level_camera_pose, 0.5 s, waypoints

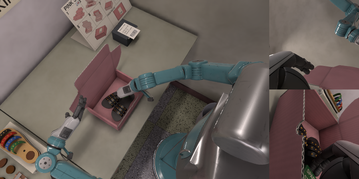R -70 987 395, -11 94 32, -95 0 -30, 31, tips 16 22 125, 22 68 126, 4 68 125. L -251 764 246, -7 41 91, -70 63 -34, 96, tips 15 12 122, 21 -106 124, 4 -106 125. Base. Camera 1818, -1 92 39, 100 1 0
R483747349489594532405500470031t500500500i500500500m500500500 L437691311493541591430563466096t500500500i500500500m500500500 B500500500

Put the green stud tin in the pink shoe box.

R482737349484594531406496466048t500491500i500511500m500511500 Lt500500501i500501501
